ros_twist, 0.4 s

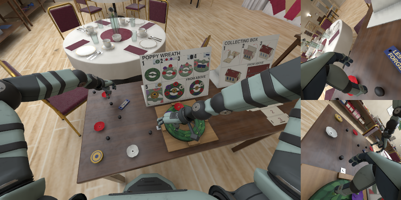R 370 -100 81, 1 0 -100, 34 94 0, 67, tips 13 0 104, 20 79 105, 5 79 105, -8 34 56. L 631 215 57, 0 1 -100, -96 30 0, 66, tips 13 1 104, 20 -79 105, 5 -78 105, -8 -34 56. Base. Camera 130 -4 604, 62 -3 -79, -5 -100 0

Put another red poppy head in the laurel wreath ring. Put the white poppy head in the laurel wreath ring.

right_twist: {linear: {x: -0.096, y: 0.212, z: -0.034}, angular: {x: 0.00, y: 0.00, z: 0.34}}
right_gripper: {position: 0.067}
right_thumb: {thumb_x: 0.000, thumb_y: 0.000, thumb_z: 0.000}
right_index: {index_x: 0.000, index_y: 0.000, index_z: 0.000}
right_middle: {middle_x: 0.000, middle_y: 0.000, middle_z: 0.000}
right_ring: {ring_x: 0.000, ring_y: 0.000, ring_z: 0.000}
left_twist: {linear: {x: 0.058, y: 0.113, z: -0.028}, angular: {x: 0.00, y: 0.00, z: 0.00}}
left_gripper: {position: 0.066}
left_thumb: {thumb_x: 0.000, thumb_y: 0.000, thumb_z: 0.000}
left_index: {index_x: 0.000, index_y: 0.000, index_z: 0.000}
left_middle: {middle_x: 0.000, middle_y: 0.000, middle_z: 0.000}
left_ring: {ring_x: 0.000, ring_y: 0.000, ring_z: 0.000}
cmd_vel: {linear: {x: 0.000, y: 0.000}, angular: {z: 0.000}}
